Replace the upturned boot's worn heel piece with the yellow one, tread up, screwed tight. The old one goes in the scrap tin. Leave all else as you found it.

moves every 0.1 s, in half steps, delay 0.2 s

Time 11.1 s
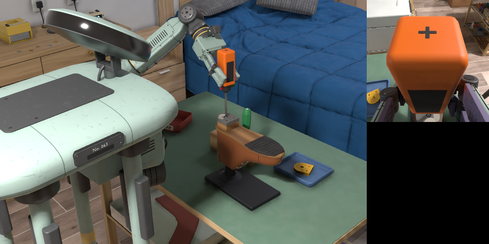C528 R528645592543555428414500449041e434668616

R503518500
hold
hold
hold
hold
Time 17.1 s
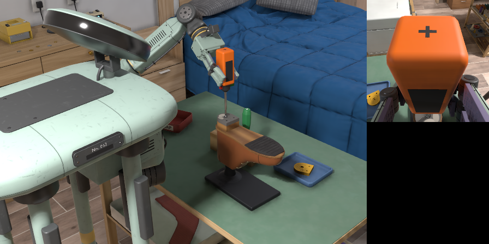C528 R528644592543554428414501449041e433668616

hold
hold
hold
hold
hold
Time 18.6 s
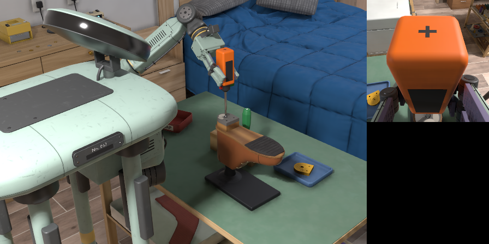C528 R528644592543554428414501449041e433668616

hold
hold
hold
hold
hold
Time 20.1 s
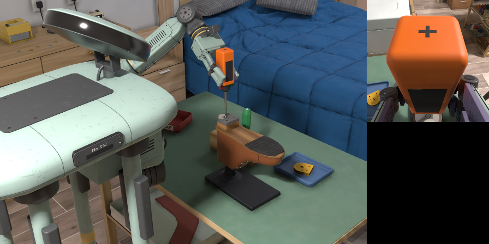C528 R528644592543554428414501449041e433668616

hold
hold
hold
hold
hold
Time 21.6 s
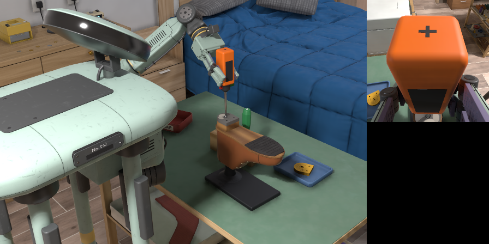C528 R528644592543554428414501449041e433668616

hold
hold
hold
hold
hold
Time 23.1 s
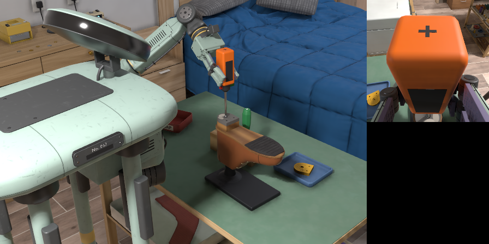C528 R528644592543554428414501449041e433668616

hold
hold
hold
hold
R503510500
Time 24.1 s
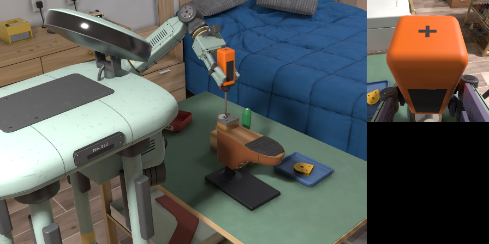C528 R528643592542555428414499449041e435665616

R466486445e463496483
R456510446e449514482
R448542452e442538483
R444568463e436560482
R447590479e439580482
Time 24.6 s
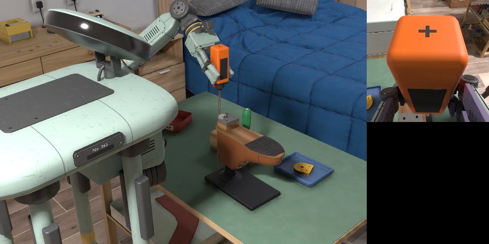C528 R520640579543556429414500448041e425666612

R455598495500502500500e445584480
R472602513e462582485
R489590524e484566493
R511568532
R526546533
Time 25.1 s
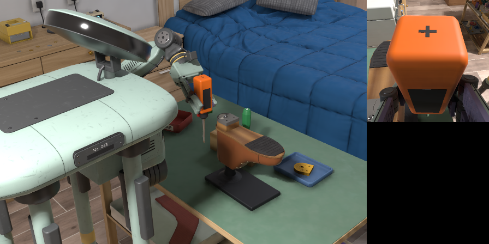C528 R509663577543555428414500449041e413687608

R531520526
R529506520
R524500517
R521500514
R515500509
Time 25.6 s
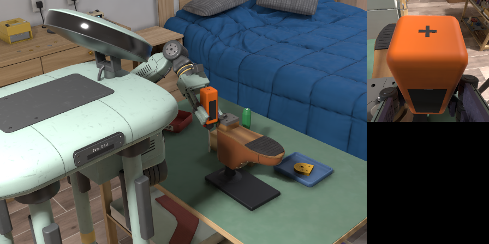C528 R516672584542556428414500449041e418689611

R501498502
R482498494e480498488
R463498489
R450496499500498500500
R450496520500496500500
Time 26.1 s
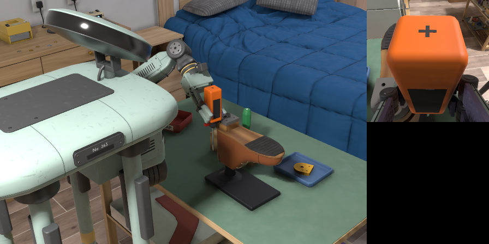C528 R516672584542556429414500449041e416689610

R461496547500492500500
R474496570500490500500
R498502589500488500500e507490505
R521508599501486502500
R542514600501484502500
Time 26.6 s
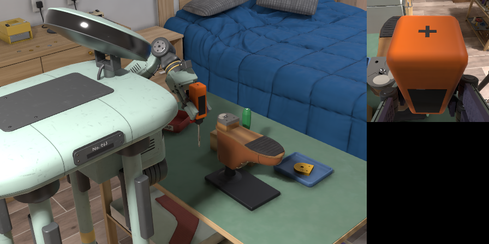C528 R506671595547555431417500444041e412691607

R556516594500484500500
R566518585500484500500
R574522582503484500500e550484529
R577524576503486500500e554484528
R578522571502488499500e560490529
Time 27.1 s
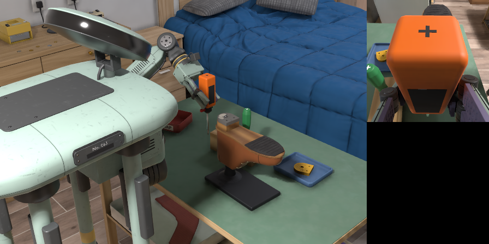C528 R519675619555555438425499433041e423689614

R567518557e556492524
R551514541
R528506521
R511502507501498502500
hold
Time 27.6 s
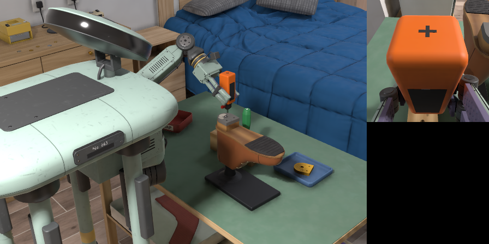C528 R535680634559555441430500429041e436687619

hold
R493506508
R487514513
R490524510
R495530504
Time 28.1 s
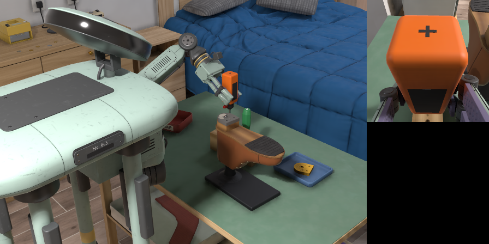C528 R535681635559556442430500428041e435688619

R500542500
R500550500
R500558500
R500556500
R500544500
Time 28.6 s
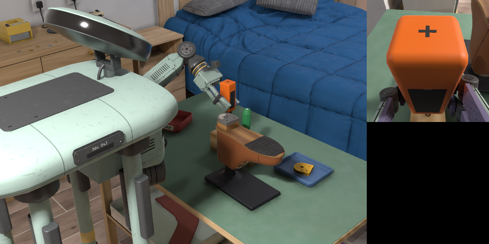C528 R534692636559556442430500428041e433695618

R500530500500500500515
R500516500
hold
hold
R497498503
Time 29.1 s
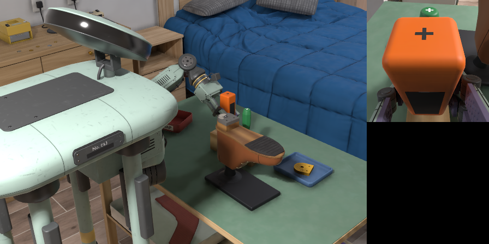C528 R534701636559556442430500428053e433699617

R483484517
R467468532
R453452543
R446446544503500503461e493450501
R443436528510500510500
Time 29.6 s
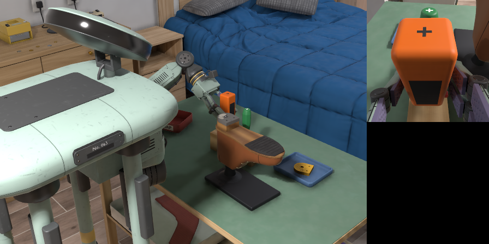C528 R529697640559556442430500428056e432695618

R448430506517500517500
R458428483523502522500
R465434466527502527500e475404479
R475442450528502529500e473392470
R485450440525502528500e478402466
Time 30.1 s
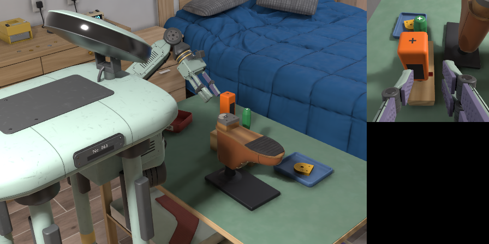C528 R516680643551570450430500429029e428675615

R494458433525502528500
R502466429525502528500
R509472423528502529500
R516480418528502529500e515436477
R523490417527502527500e528452490
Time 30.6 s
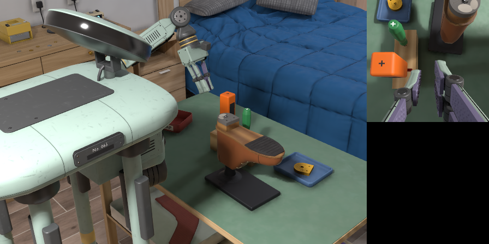C528 R514668627529591470429500430017e425653607

R529498418525502528500e545468505
R538506413526502525500e559468509
R542512415523502522500e558458499
R538514423515502516500
R530512442506500508500e541482503
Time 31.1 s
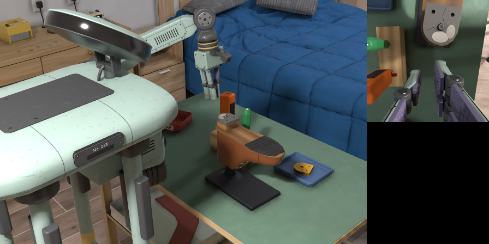C528 R521667604506600495428500431017e436642606

R518508468e526500510
hold
hold
hold
R500514500
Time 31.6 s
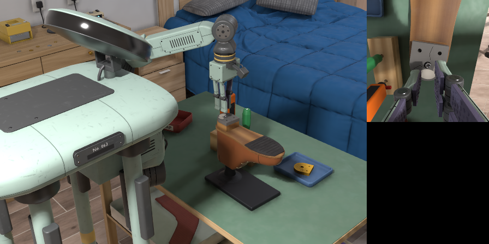C528 R526669594500600500428500431017e442639607

R500528500
R500530500
R500524500
R500514500
hold
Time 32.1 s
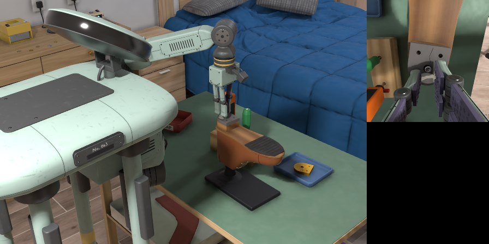C528 R526674594500600500428500431017e441642608

hold
R500500500500500500482
hold
hold
hold
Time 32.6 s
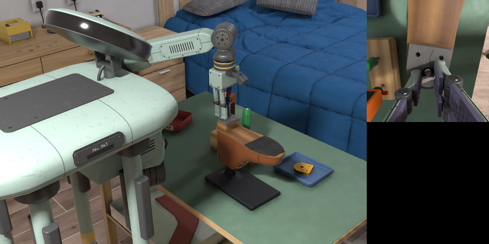C528 R526675594501600500428500431010e441642608

hold
hold
hold
hold
R501496502
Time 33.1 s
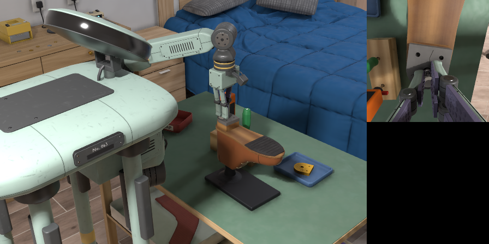C528 R526675594501600500428500431007e441642608

R501486502
R503472500
R511460501
R525454503
R549460507501502502500e562486506
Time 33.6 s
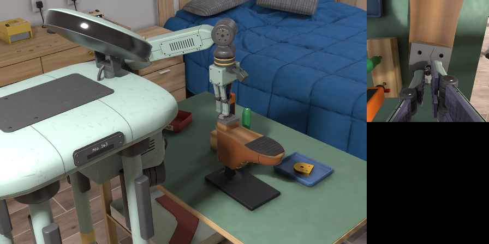C528 R527670594501600500428500431007e443640607

R574470509e588498516
R593492510500502500500
R601514511500502500500
R601532511502504499500
R596546510
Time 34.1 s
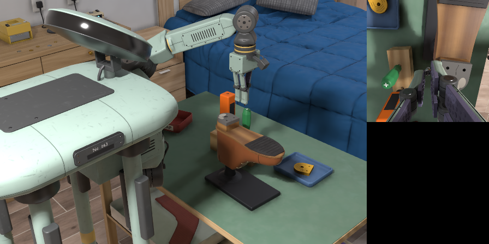C528 R546665596499600499427499432007e464638609

R589560508502502496500
R586570508500504497500
R580576507
R578582507500504497500
R572584506
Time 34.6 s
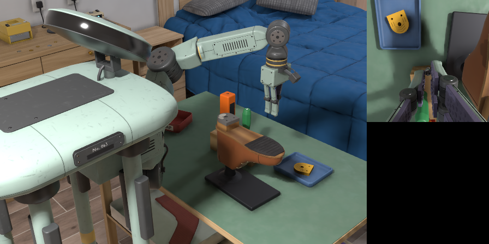C528 R570680598499600499425499434007e484644610

R568586507502504499500
R563588505
R561588505
R549574504
R535556502
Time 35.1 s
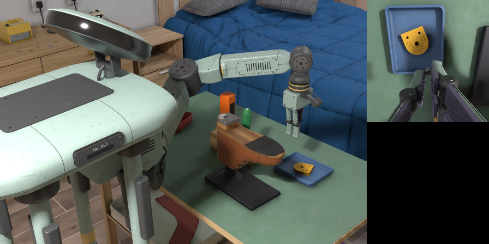C528 R587702599499600499423499436007e499655611

R518530501
hold
hold
R500500500
hold
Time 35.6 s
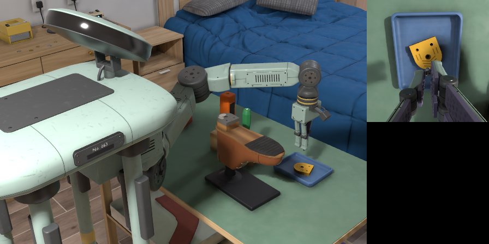C528 R592709600500600500423500436007e503659610

Re495476491
Re493450482
Re493440475
R500498500499502498500e494440474
Re497446471
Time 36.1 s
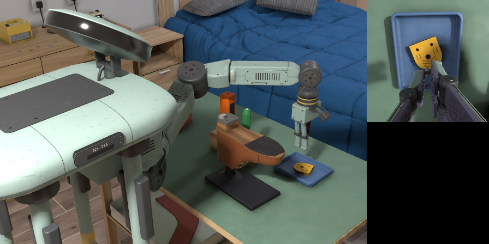C528 R592709599500600500423500436007e502651607

Re499452473
hold
hold
hold
hold
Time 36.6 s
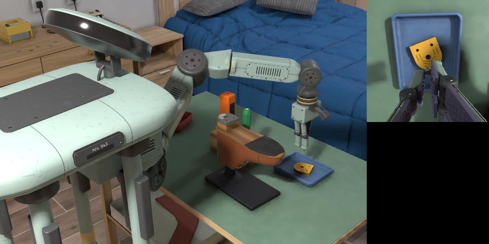C528 R592709600500600499422500437007e501642602

R498526501e501524514
R497552503e500552531
R497570503e500570538
R498566501e501568533
R499552498e502550522
R499536498e502526512
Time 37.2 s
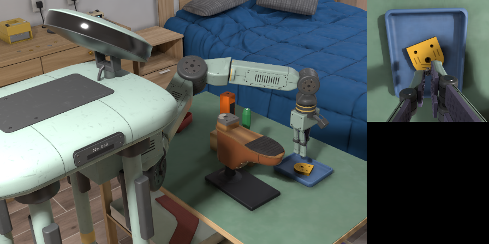C528 R591720600500600499423500437007e501654609

R500526500
R500524500
hold
hold
R500500500
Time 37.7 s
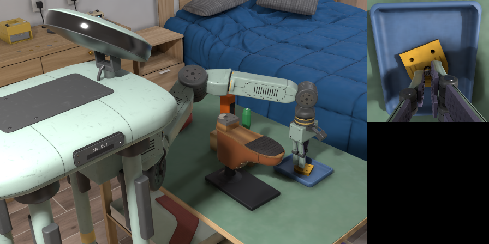C528 R591729600500600499422500437007e502659611

hold
R500500500500500500514
hold
hold
hold
hold
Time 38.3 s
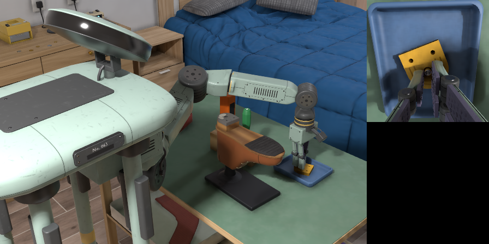C528 R591729600500600499422500437016e502659611

hold
R500498500
R500482500
R497460500500500500540e497494500
R492434499500500500540e490496503
R483414498500500500540e483492504
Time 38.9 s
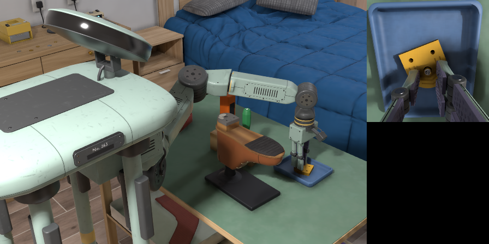C528 R591726600500600499422500437022e501658611

R470406498501500502540e476474499
R462404495501502502534e469464497
R454406494e465478505
R448408493498504501500e461480506
R441412494e456472502
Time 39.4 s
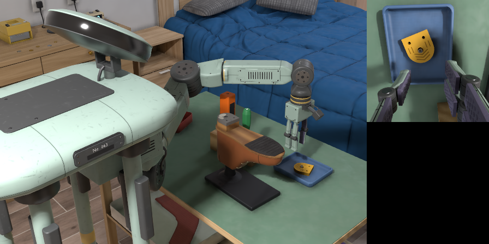C528 R584703599501600500422501438053e494652611

R437418492
R431420491501502502500
R427426490
R422432489500504503500
R417440487
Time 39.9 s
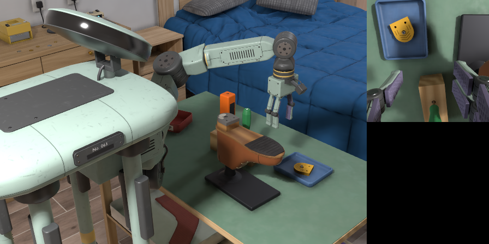C528 R568681597501600500420501439066e480644611

R408450485498502501500
R402464481498502501500
R398482482
R402498481
R419508483
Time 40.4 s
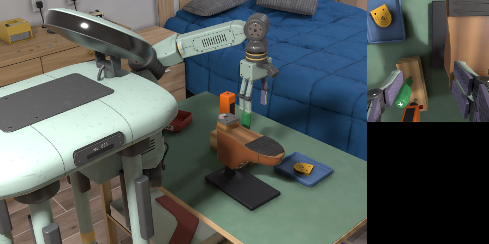C528 R545668594501600501419501441066e459640611

R443512487
R469510494
hold
hold
hold
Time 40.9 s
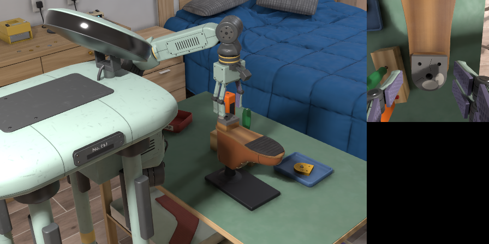C528 R529669591501600500419501441066e448643611

R500518500
R500534500
R500538500
R500532500
R498520501
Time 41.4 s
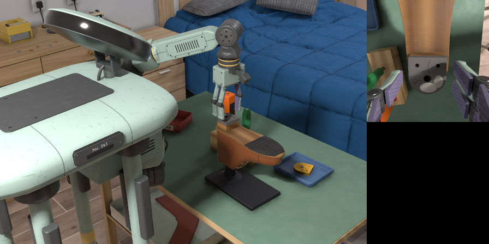C528 R529674591500600500419500441066e447646612

hold
hold
R500498500500500500460
R500498500500500500460
R500500500500500500460
